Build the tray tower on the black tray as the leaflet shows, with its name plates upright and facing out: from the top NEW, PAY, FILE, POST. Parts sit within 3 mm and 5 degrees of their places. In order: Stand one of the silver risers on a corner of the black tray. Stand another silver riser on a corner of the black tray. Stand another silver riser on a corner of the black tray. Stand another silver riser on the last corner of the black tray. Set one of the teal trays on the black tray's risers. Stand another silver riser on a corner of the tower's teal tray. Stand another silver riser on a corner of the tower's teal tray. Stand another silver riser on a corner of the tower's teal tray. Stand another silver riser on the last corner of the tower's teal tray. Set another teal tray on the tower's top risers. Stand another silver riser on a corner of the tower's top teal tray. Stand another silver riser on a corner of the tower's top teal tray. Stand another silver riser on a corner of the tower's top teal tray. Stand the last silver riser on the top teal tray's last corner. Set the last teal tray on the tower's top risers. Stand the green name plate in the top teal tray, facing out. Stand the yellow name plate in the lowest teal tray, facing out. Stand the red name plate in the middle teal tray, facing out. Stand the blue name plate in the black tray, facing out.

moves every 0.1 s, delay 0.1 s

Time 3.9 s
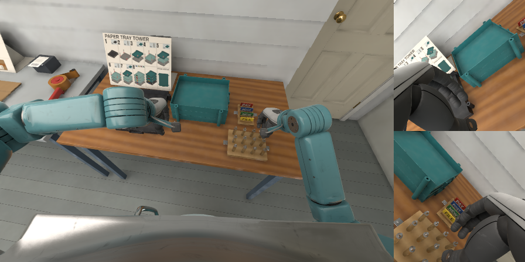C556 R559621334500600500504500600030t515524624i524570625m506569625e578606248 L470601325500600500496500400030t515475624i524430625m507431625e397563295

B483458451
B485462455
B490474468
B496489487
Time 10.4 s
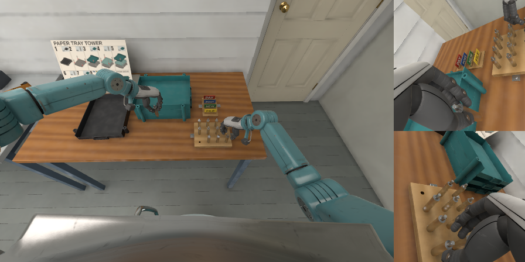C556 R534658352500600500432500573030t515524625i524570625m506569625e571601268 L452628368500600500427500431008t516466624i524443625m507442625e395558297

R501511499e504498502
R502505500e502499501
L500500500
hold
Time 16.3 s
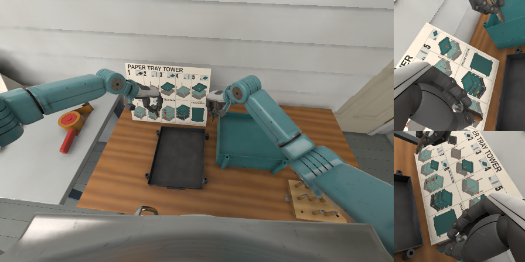C556 R515628362501600500441501581007t515535625i524556625m506558626e569590283 L452628368500600500427500431008t516466624i524443625m507442625e395558296

R498507498 L498506497
R493515497 L493514495
R489524496 L488523494
R489529496 L489528493
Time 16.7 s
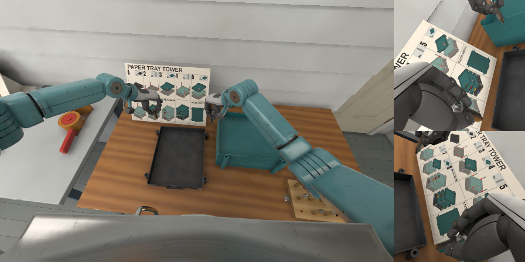C556 R513632361500600500441501581007t515535625i524556625m506558626e568591283 L450632367500600500427500431008t516466624i524443625m507442625e394559296

R494532497 L493532494
R497532498 L497532497
R498529499501500501500 L499529499
R500524499 L500524500
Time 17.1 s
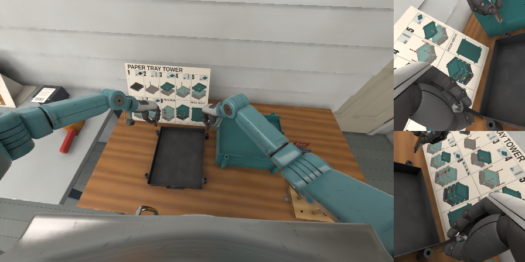C556 R511646360500600500441501581007t515535625i524556625m506558626e564593281 L447646365500600500427500431008t516466624i524443625m507442625e396566294

R500517500 L499517500
R500511500 L500511500
R500505500 L500506500
R500502500
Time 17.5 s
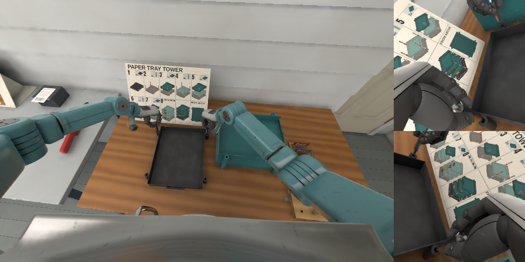C556 R511653360500600500441500581007t515535625i524556625m506558626e562594280 L447653365500600500427500431008t516466624i524443625m507442625e400571293

hold
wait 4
R500500501 L499499501
hold
hold
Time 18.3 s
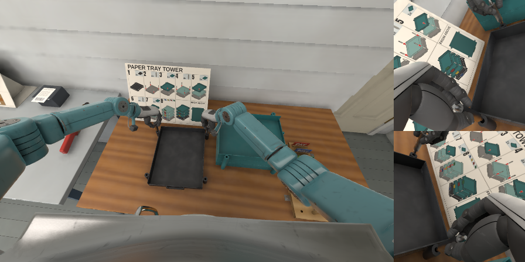C556 R511653360500600500441500581007t515535625i524556625m506558626e562594280 L447653365500600500427500431008t516466624i524443625m507442625e400571293

hold
R499501500 L500503500
R499503501 L500505500
R499504501 L499506500
R500504500 L499505500
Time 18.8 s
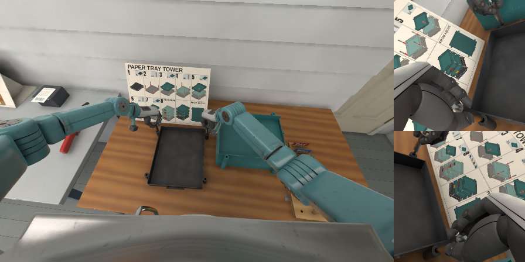C556 R510654360500600500441500581007t515535625i524556625m506558626e561594280 L447653365500600500427500431008t516466624i524443625m507442625e401572293

R500505500 L500505500
R500506499 L500505500
R499506499 L500506500
R499507499 L500507500
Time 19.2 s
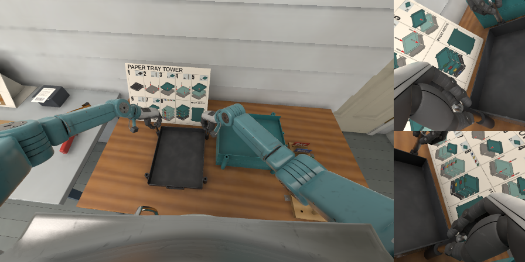C556 R510656360500600500441500581007t515535625i524556625m506558626e560594280 L446656365500600500427500431008t516466624i524443625m507442625e402573293

hold
hold
hold
Rt500502499m500498499 Lt500498500m500501500
Rt500501500i500499500m500499500 Lt500499500m500501500
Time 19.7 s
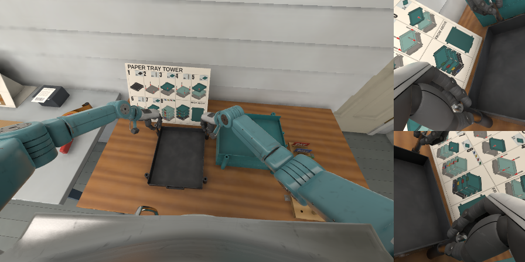C556 R510658360500600500441500581007t515535625i524556625m506558626e560594280 L446658365500600500427500431008t516466624i524443625m507442625e403574293

Rt500499500i500501500m500501500 Lt500501500i500499500m500499500
Rt500498500i500502500m500502500 Lt500502500i500498500m500498500
Rt500498500i500503500m500503500 Lt500502500i500497500m500497500
Rt500497500i500504500m500503500 Lt500503500i500497500m500497500
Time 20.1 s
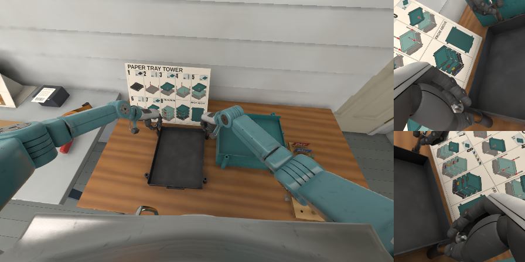C556 R510658360500600500441500581010t515533625i524557625m506560626e560594280 L446658365500600500427500431011t516467625i524442625m507441626e403574293

Rt500493500i500509500m500508500 Lt500508500i500490500m500492500
Rt500492499i500510500m500508499 Li500490500m500492500
hold
hold
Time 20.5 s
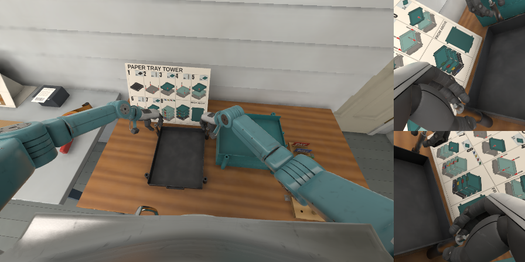C556 R510658360500600500441500581024t515527625i524565625m506567626e560594280 L446658365500600500427500431026t516474625i524434625m507433626e403574293

Rt500499500
hold
R500495500 L500495500i499500500
R500485500 L500484500e490487503
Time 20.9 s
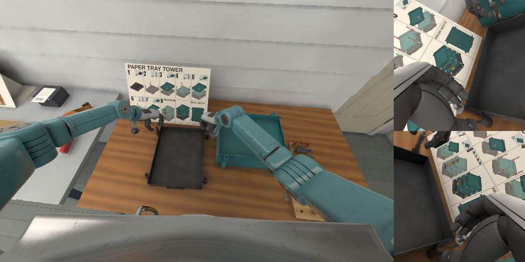C556 R510657360500600500441500581030t515524624i524569625m506569625e560594280 L446657365500600500427500431030t515476625i524431625m507431626e403574293

R503474499500499500500 L503473498500499500500
R509465496500498500500 L510464496500498500500
R516465494500497500500 L516466494499497500500
R520474492499495500500 L521474493499496500500
